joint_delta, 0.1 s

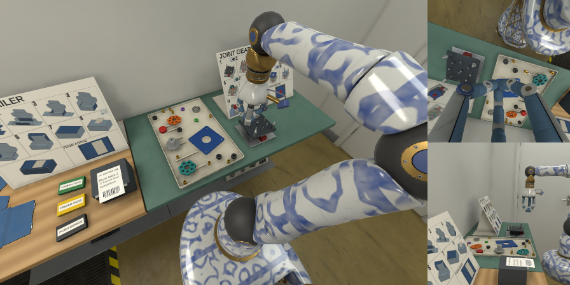R joints -52 -32 -58 112 -26 87 -78, 309 -161 216, -1 0 -100, 21 98 0, 1, tips 0 -10 144, 7 3 144, -7 3 144. Torso joints 447. Base. Camera 6 118 613, 54 -27 -80, -45 -89 0

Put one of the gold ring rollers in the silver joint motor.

R526510505592504414578508t500497502i504503502m496503502
